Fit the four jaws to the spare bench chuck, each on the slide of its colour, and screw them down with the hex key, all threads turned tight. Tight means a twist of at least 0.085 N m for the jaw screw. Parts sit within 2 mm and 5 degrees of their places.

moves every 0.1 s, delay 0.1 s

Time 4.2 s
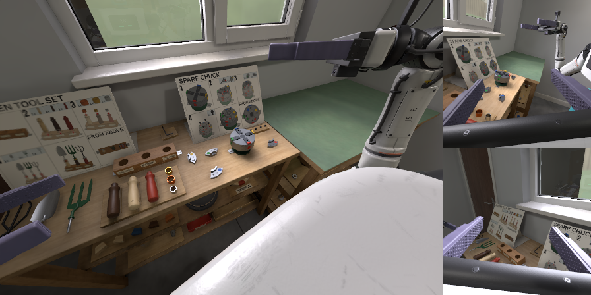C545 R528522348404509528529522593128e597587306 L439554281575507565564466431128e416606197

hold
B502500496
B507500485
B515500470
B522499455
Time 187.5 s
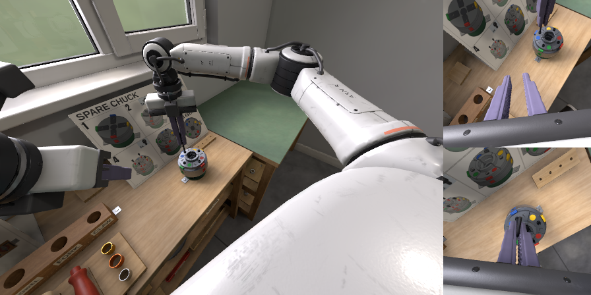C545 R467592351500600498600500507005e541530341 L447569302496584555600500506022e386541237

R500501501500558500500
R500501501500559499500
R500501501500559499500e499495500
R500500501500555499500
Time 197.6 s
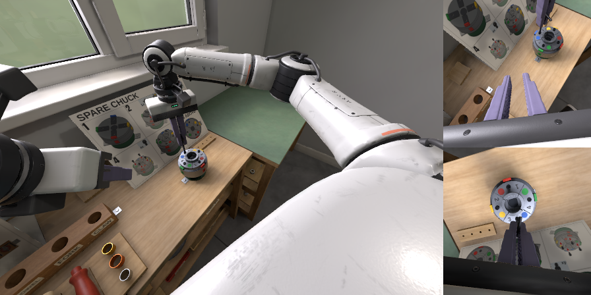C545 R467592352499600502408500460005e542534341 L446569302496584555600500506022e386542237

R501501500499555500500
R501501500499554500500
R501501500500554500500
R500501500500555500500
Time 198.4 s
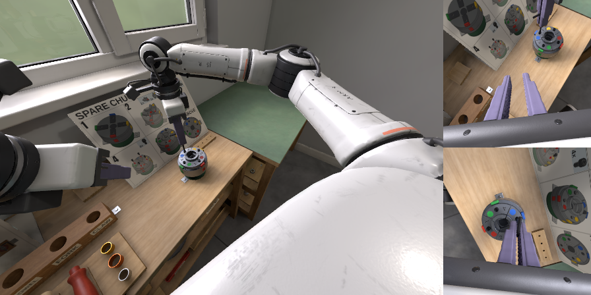C545 R467591351502600500468500595005e540531341 L447568302496584555600500506022e386541237

R500501499500555500500
R500501500500555500500
R500501500500554500500
R500501500500554500500
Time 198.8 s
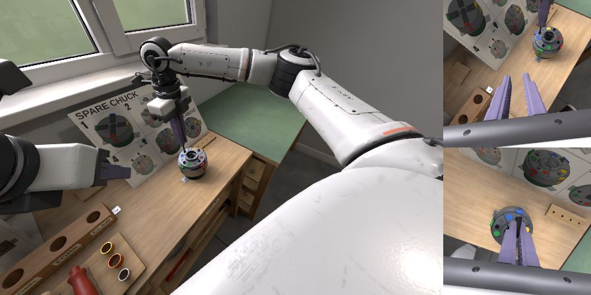C545 R467591351502600499548500588005e540531341 L447568302496584555600500506022e386541237

R500501500501555500500
R499501500501555500500
R499501500500555500500
R499501500500554500500
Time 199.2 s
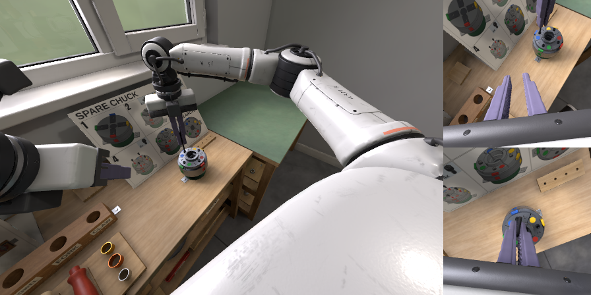C545 R467591351500600498597500523005e541531341 L447568302496584555600500506022e386541237

R500501500500554500500
R500501501500555500500
R500501501500555500500
R500501501500551500500
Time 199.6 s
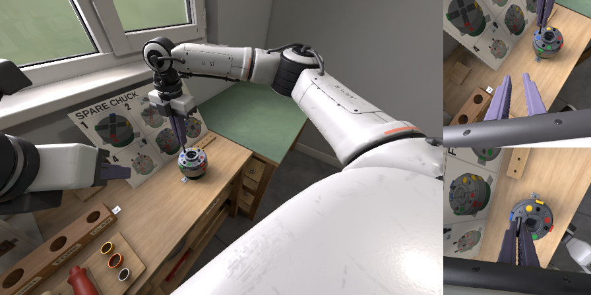C545 R467591351499600499583500444005e542530341 L447568302496584555600500506022e386541237

R500501500500532500500
R500501500500512500500
hold
hold
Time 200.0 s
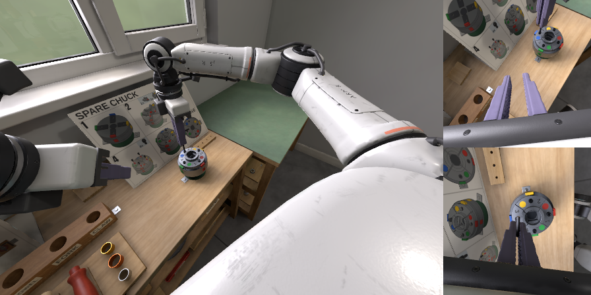C545 R467591351499600499556500417005e542530341 L447568302496584555600500506022e386541237

R500500500500492500500 L498501504501491492500
R500498500500485501500 L496502508501482483500
R500491500500489501500 L492503513501475477500
R498482499502494502500 L489503518501471473500
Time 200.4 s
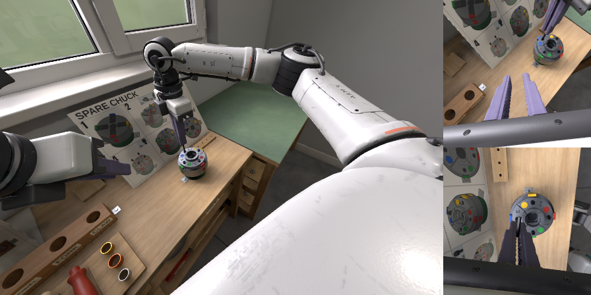C545 R467591351498600499567500425005e542530341 L445568305501584555596483524022e386544236

R492479495509488509500 L489503519501469471500
R486483489517480516500 L489503518500469471500
R481489480522474518500 L489503519499469471500
R477494472524471516500 L489503519498470470500
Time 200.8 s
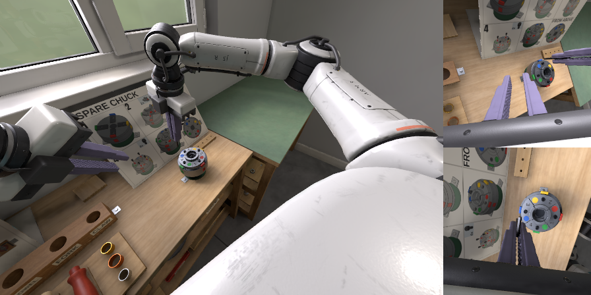C545 R463583348481597515579525444005e548528341 L440570313511581557559449562022e385552232

R475497468524469512500 L490506520497472470500
R476497466525469508500 L492508520496474473500
R477496467527471505500 L498510517497483481500
R478495469527475505500 L502511512499491490500
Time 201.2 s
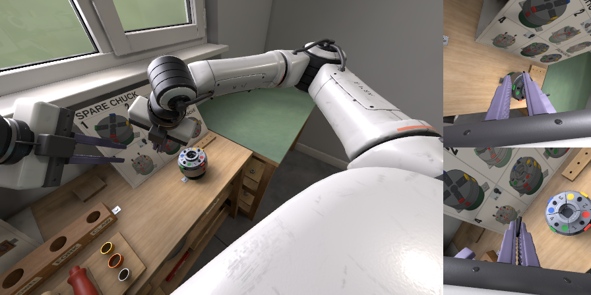C545 R452582334454582535587549499005e552528342 L437573322521578559505439579022e386560230

R483496478523481504500e484495498 L502508506
R490497487518487503500
R496498495510494502500
hold
